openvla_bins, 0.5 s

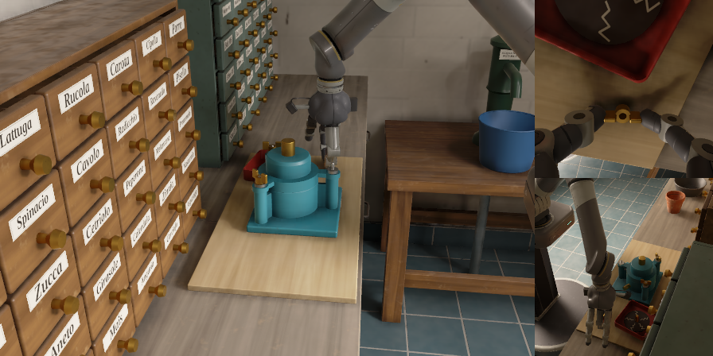R 147 -49 1437, 2 88 47, -7 -46 88, 36, tips 0 -32 175, 30 118 163, 0 27 177, -30 117 163. Camera 1453, -2 -90 -43

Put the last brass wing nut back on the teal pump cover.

127 107 110 128 133 130 35 128 128 128 128 119 134 128 129 129 128 118 134
